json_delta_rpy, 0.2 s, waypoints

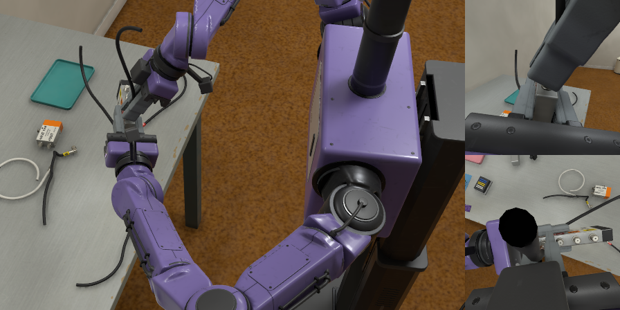R 486 32 1155, 55 18 -81, 34 -94 2, 11. L 505 3 1110, 31 -95 0, -92 -30 -26, 24. Camera 231 833 2049, 4 -63 -78, -99 -11 4

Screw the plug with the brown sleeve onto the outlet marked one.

{"right": {"position": {"x": -1.3, "y": 1.7, "z": 0.0}, "rotation": {"roll": -5.6, "pitch": -0.4, "yaw": 21.0}, "grip": 0.28}, "left": {"position": {"x": -0.4, "y": 0.4, "z": 0.3}, "rotation": {"roll": -0.2, "pitch": -0.2, "yaw": 0.0}, "grip": 0.00}}
